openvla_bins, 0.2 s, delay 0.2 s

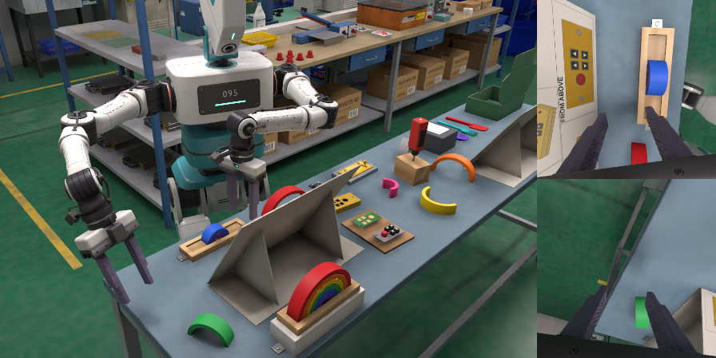R -298 245 1074, 35 90 27, 53 -43 73, 62. L -72 87 1344, -1 87 50, -79 -31 53, 62. Base. Camera 865, 0 -87 -50

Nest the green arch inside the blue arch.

128 128 128 128 128 128 123 128 128 128 128 128 128 124 134 128 141
